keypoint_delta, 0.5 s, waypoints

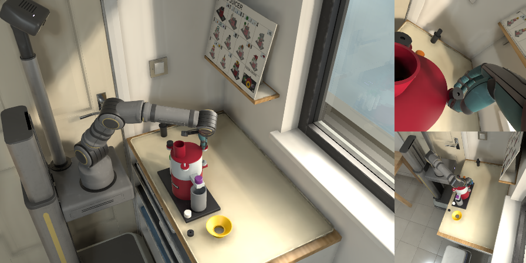R 19 943 1116, 0 100 0, 4 0 100, 20, tips 12 23 104, 18 55 105, 4 56 104. Base. Camera 1177, 0 62 78, 100 0 0

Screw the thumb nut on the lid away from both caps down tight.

R499499501481501528521500474t503513497i499493499m500499500 B500500500
